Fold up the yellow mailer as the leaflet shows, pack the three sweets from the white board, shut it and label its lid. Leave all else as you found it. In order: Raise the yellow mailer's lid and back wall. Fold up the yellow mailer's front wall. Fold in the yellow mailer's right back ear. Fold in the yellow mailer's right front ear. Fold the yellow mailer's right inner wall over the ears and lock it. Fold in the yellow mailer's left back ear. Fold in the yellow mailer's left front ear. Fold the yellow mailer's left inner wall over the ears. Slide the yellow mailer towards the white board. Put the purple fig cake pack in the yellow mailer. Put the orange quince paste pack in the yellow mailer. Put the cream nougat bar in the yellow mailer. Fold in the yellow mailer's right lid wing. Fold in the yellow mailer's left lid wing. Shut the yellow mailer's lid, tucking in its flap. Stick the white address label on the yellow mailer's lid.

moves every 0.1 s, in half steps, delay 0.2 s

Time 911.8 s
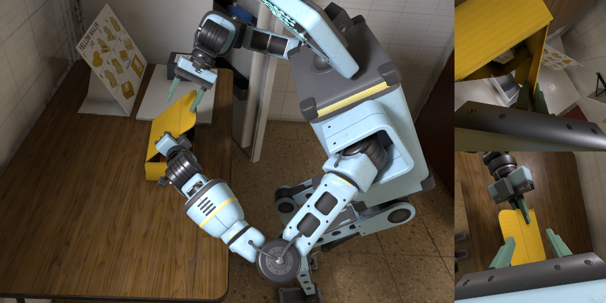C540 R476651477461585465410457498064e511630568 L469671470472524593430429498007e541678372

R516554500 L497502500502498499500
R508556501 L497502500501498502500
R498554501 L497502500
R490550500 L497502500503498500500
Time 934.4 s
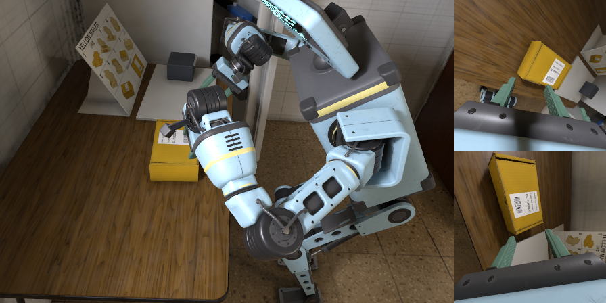C540 R494659505436576492424435490060e515636583 L486658445480589541472455585059e532648367

hold
hold
hold
hold
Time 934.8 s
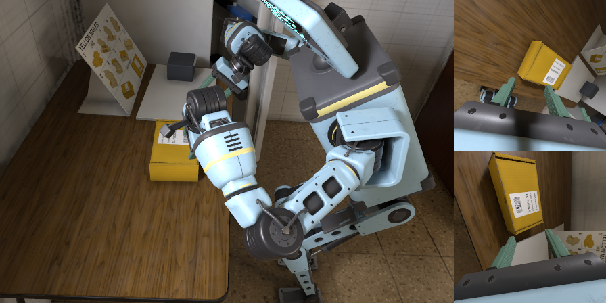C540 R494659505436576492424435490060e515636583 L486658445480589541472455585059e533648367

hold
hold
hold
hold
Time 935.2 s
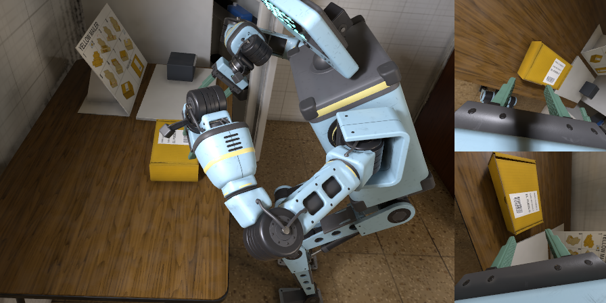C540 R494660505436576492424435490060e515636583 L486658445480589541472455585059e533648367

hold
hold
hold
hold
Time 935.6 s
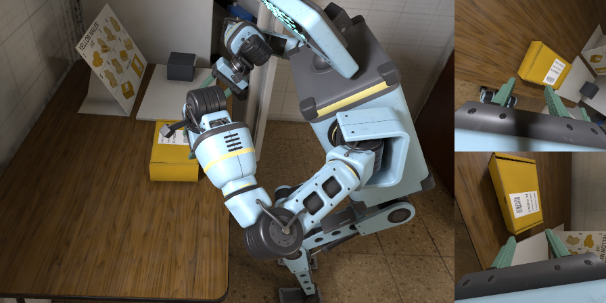C540 R494660505436576492424435490060e515636583 L486658445480589541472455585059e533648367

done
